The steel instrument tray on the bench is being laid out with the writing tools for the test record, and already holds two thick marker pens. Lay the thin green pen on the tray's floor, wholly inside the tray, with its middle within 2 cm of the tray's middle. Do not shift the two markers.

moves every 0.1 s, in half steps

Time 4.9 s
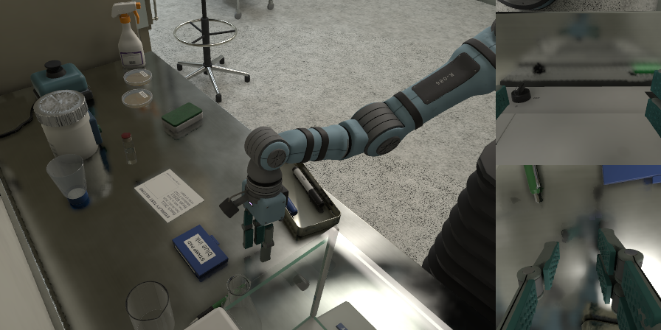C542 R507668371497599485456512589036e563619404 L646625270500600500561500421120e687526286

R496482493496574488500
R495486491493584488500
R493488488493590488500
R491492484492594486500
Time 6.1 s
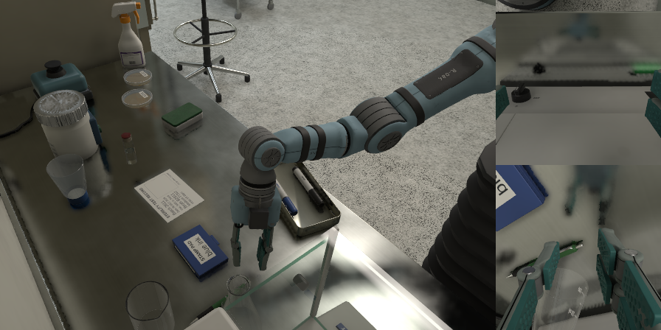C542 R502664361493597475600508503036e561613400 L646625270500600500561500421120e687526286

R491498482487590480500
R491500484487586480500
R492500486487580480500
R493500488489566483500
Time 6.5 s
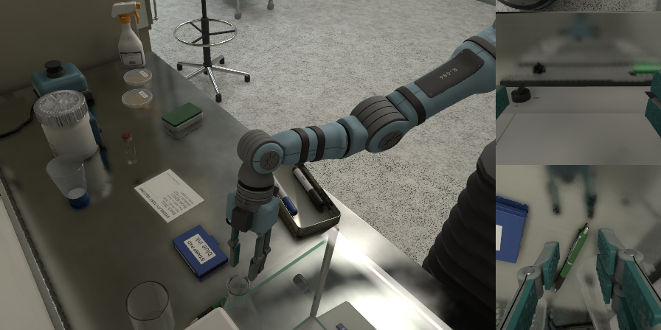C542 R500664358491595471583492444036e560612399 L646625270500600500561500421120e687526286

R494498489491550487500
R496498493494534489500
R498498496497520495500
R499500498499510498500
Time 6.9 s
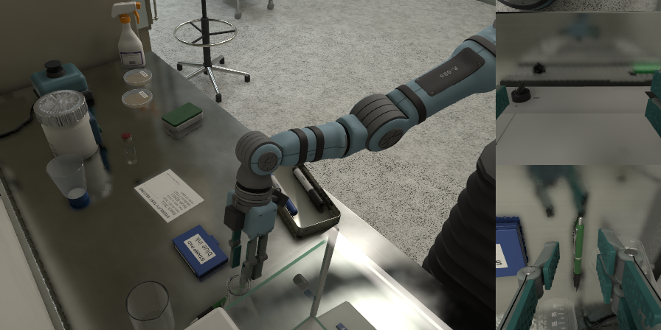C542 R499663356490595470564483425036e560610398 L646625270500600500561500421120e687526286

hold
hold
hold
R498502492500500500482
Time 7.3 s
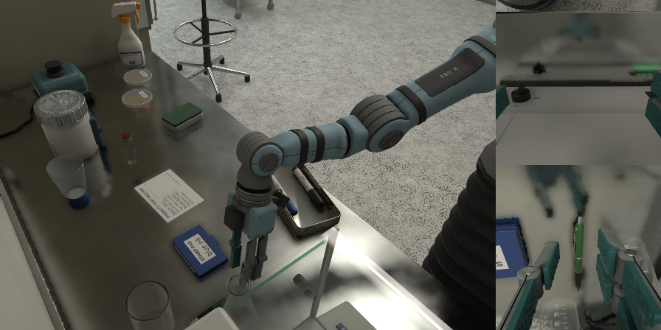C542 R499664356489595470562483424036e560611398 L646625270500600500561500421120e687526286

R494504485
R493504483500502500500
R493502488
R496500493
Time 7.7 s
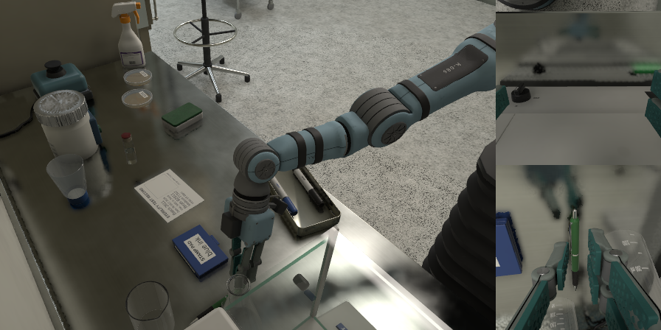C542 R498665353489595470562483423018e559605395 L646625270500600500561500421120e687526286

hold
hold
hold
hold
R500510500e501514502 L500510500e500510500
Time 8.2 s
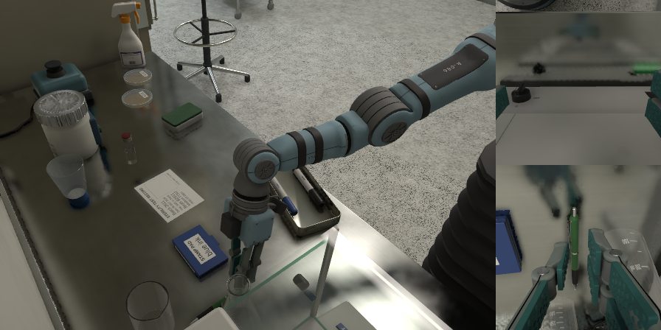C542 R498665353489595470562483423018e559604394 L646625270500600500561500421120e687526286

R500526500e501530502 L500526500e500526500
R500542500e500544500 L500540500e503542501
R499540498e500544500 L500540500e503542501
R499530498e500532500 L500530500e503532501
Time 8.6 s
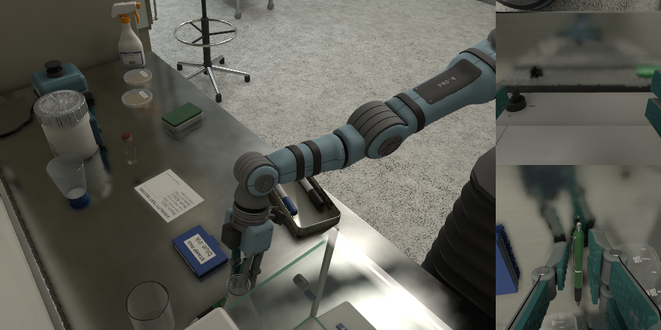C542 R498673352489595470562483423018e559612394 L646633270500600500561500421120e687533286

R500512500
hold
hold
hold
